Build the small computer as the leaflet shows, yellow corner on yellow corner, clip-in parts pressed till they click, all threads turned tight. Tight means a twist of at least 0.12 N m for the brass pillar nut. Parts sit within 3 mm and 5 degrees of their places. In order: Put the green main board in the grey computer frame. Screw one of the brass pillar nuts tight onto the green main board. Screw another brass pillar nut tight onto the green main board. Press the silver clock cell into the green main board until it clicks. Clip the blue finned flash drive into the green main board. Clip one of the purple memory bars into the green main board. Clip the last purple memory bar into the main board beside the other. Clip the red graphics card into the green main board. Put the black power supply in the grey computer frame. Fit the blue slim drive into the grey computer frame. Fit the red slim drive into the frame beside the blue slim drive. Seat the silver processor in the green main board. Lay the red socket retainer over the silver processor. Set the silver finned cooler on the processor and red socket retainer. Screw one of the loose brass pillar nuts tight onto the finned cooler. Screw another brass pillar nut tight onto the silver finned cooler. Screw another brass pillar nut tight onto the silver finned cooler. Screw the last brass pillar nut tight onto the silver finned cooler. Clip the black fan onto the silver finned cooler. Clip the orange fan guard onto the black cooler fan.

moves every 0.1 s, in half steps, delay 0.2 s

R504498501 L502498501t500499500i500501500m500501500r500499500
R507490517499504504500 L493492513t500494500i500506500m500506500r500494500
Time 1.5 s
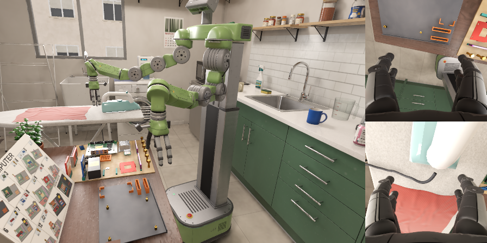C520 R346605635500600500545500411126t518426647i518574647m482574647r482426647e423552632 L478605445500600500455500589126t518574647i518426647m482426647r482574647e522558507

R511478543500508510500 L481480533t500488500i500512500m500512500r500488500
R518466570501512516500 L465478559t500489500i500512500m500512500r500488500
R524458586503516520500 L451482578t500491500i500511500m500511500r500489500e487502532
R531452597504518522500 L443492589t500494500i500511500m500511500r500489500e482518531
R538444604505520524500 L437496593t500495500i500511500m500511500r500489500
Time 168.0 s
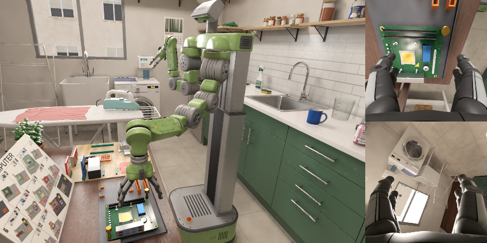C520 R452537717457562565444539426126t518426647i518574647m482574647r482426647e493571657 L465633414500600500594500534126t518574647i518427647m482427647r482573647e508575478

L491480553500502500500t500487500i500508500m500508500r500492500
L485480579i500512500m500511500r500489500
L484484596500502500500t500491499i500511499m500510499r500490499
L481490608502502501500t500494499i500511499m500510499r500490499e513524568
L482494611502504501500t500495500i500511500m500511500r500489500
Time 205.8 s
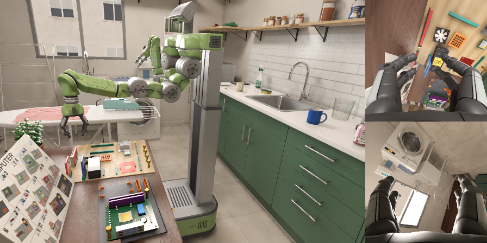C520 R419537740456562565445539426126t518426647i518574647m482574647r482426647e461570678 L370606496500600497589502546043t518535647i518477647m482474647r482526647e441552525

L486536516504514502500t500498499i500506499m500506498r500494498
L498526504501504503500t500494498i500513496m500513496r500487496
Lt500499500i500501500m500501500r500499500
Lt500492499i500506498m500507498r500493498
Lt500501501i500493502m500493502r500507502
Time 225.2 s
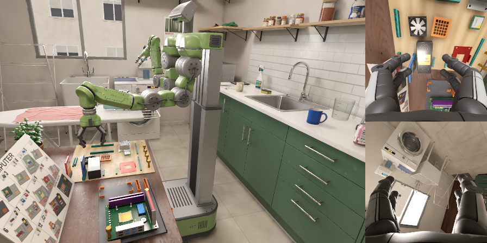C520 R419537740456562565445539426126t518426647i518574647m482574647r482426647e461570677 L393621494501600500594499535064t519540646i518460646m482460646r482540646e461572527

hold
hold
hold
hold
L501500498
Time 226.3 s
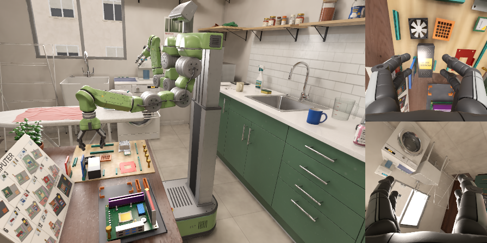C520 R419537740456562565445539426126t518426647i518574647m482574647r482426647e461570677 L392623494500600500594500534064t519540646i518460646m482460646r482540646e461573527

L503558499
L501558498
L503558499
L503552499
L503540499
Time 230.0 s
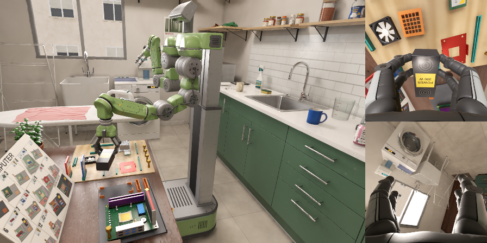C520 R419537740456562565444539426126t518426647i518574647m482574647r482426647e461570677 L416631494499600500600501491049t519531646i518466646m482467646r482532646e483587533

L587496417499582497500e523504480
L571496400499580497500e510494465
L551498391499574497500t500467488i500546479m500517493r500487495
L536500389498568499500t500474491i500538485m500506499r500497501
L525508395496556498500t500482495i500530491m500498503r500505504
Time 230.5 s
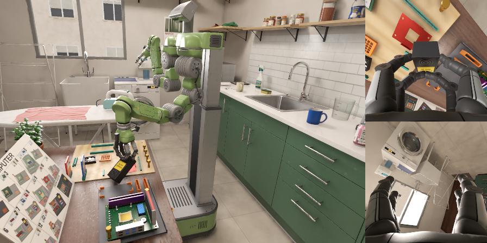C520 R419537740456562565445539426126t518426647i518574647m482574647r482426647e461570677 L438630475499600501570501429049t519531646i518467646m482494637r482504636e489588526

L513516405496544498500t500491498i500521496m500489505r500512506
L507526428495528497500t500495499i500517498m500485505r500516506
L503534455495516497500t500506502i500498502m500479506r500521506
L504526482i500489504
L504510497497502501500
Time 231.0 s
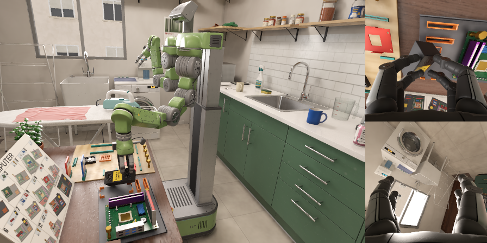C520 R419537740456562565445539426126t518426647i518574647m482574647r482426647e461570677 L442633452500600501536501407026t518523644i518481643m482483643r482517644e484589513

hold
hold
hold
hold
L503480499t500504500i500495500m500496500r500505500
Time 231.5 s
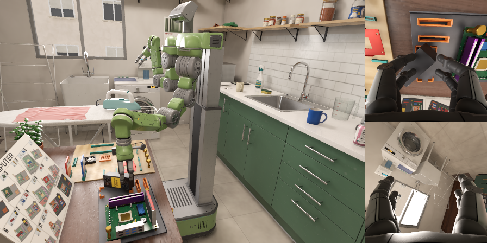C520 R419537740456562565444539426126t518426647i518574647m482574647r482426647e461570677 L442635451500600500534500406043t518530646i518471646m482471646r482529646e485590513

L502460501t500510500i500489500m500490500r500510500
L502452501t500515500i500484500m500485500r500515500
L502460501t500517500i500482500m500482500r500518500
L502474501t500518500i500482500m500481500r500519500
Lt500518500i500482500m500481500r500519500
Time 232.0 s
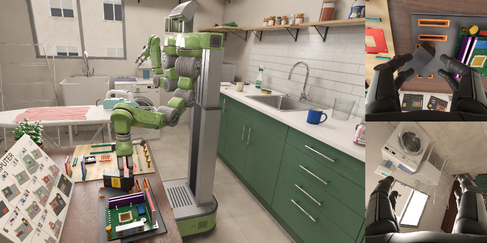C520 R419537740456562565444539426126t518426647i518574647m482574647r482426647e461570677 L442628451500600500534500406066t518541647i518459647m482460647r482540646e484586512

Lt500517500i500482500m500481500r500519500
Lt500515501i500482500m500482500r500518500
Lt500512500i500486500m500486500r500514500
Lt500508500r500507500 B500501500
Li500498500m500498500 B499508500
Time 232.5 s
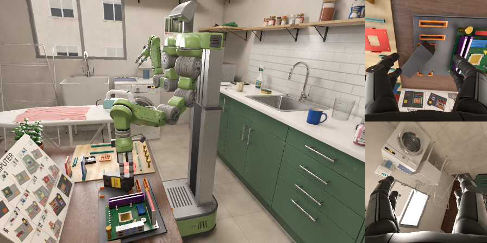C520 R419537740456562565445539426126t518426647i518574647m482574647r482426647e461570677 L442626451500600500534500406117t518566647i518434647m482433647r482567647e484585512

B497519500
B495532500
B494543500
B493553500
B492559500
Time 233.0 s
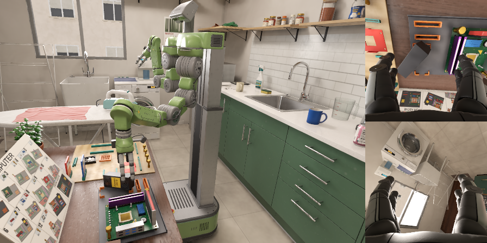C520 R421538735457562565445538426126t518426647i518574647m482574647r482426647e464570671 L445625446500600499534499406126t518574647i518426647m482426647r482574647e487585506

B491562500
B491563499
B492561499
B493556500
B493549500
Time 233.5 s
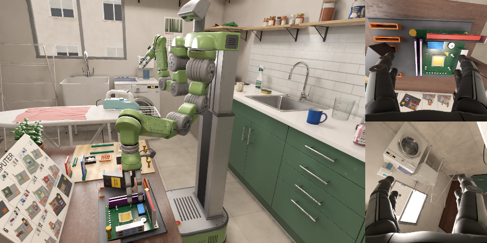C520 R434537705456562565444539426126t518426647i518574647m482574647r482426647e476570643 L457626417500600500534500406126t518574647i518426647m482426647r482574647e499585478

B494541500
B496529500
B498517500
hold
hold
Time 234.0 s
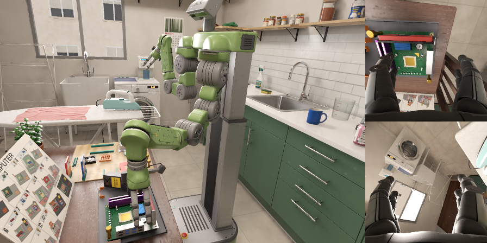C520 R444536682456561566444539427126t518426647i518574647m482574647r482426647e486570620 L467627393500600501534501406126t518574647i518426647m482426647r482574647e509585455

hold
hold
hold
hold
hold
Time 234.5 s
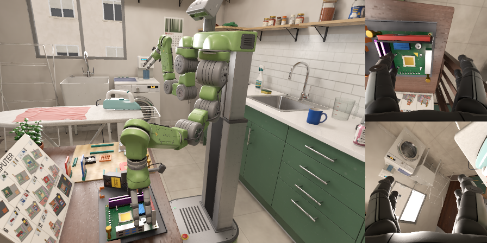C520 R444537683457562565444539426126t518426647i518574647m482574647r482426647e486570620 L467626394500600500534500406126t518574647i518426647m482426647r482574647e509585455

hold
hold
hold
L483486512503492497500
L463478523509482495500
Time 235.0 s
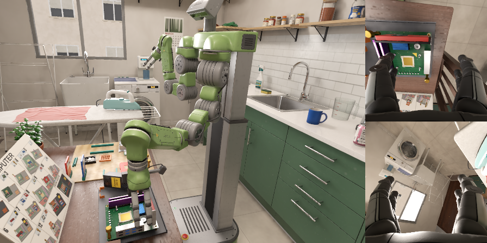C520 R444537683456562565444539426126t518426647i518574647m482574647r482426647e486570620 L467626394500600500534500406126t518574647i518426647m482426647r482574647e509585455

L447478533513476491500
L441488541514472489500
L441494546515470487500
L444498549514470489500
L448496551512470488500
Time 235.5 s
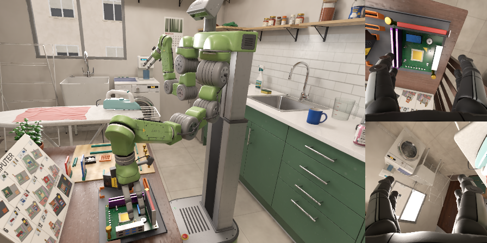C520 R444537682456562565444539426126t518426647i518574647m482574647r482426647e486570620 L457622400505600508548505413126t518574647i518426647m482426647r482574647e502576453

L451498552513470486500
L455498554514472484500
L456500557514472484500
L458502558511472485500
L462502559510472483500e463478503
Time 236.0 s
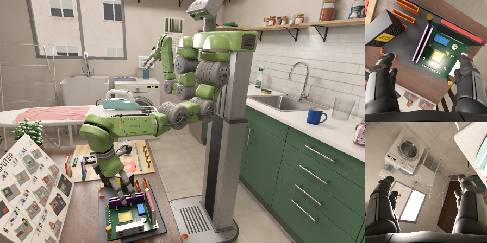C520 R444537683456562565444539426126t518426647i518574647m482574647r482426647e486570620 L443622415515596524572506431126t518574647i518426647m482426647r482574647e489563452

L466504564510472483500e464488506
L470506565510472483500e466494506
Re499500497 L472510566509472480500e469500510
L475514568509474480500
L477522569509474480500
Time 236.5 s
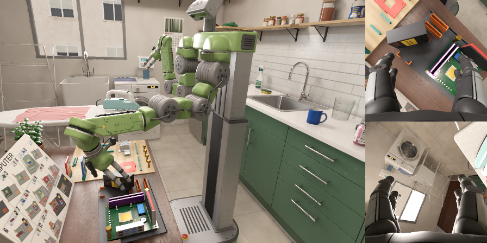C520 R444537683456562565444539426126t518426647i518574647m482574647r482426647e486570620 L433624432522590537588498452126t518574647i518426647m482426647r482574647e480560454

L481528566508476482500
L489536548507484485500
L495538529503490493500
L501526512501496498500
L503510503
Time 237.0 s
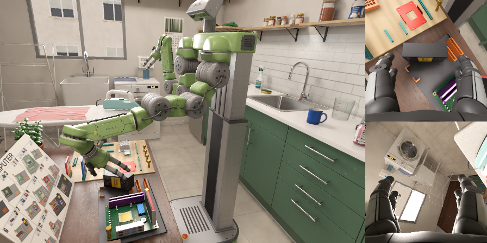C520 R444537683456562565444539426126t518426647i518574647m482574647r482426647e486570620 L428631447529583548594485469126t518574647i518426647m482426647r482574647e474560456

hold
hold
Lt500503498i500497498m500497498r500503498
hold
Lr500503499
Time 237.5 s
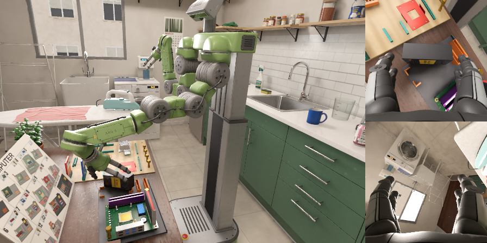C520 R444537683456562565444539426126t518426647i518574647m482574647r482426647e486570620 L428633448528583548594485470126t518575647i518426647m482426647r482574647e474562457

hold
Li500499500m500499500
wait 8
L507506503
L513512506501500503500
L515516507e518528508
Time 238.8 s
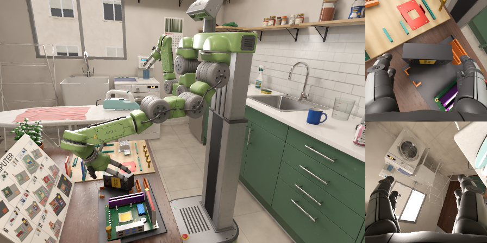C520 R444537683456562565444539426126t518426647i518574647m482574647r482426647e486570620 L428634448528583548594485470126t518577645i518423645m482423645r482577645e475562457

L515516507500500504500e518532508
L513518510e514532509
L510518511
L509522513
L508520512
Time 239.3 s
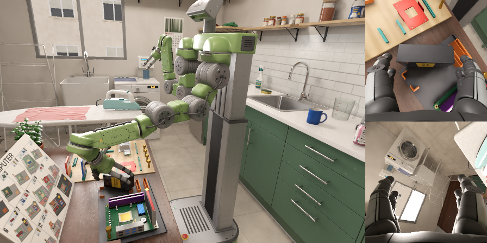C520 R444537683457562565444539426126t518426647i518574647m482574647r482426647e486570620 L431638451526584548595487470126t518577645i518423645m482423645r482577645e479569459

L508520512
L508520512
L510518511
L508514510
L506508507
